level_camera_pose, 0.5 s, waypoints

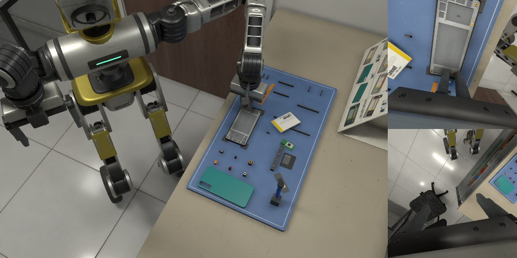R -347 678 450, 0 100 0, 92 0 40, 110. L 140 1026 766, 0 100 0, -89 0 45, 15. Base. Camera 1059, -3 83 55, 100 4 0
R413669362500600500592500540110 L535757442500600500411500545015 B500500500

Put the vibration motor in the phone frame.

R413669363 L535757441500600500411500545000
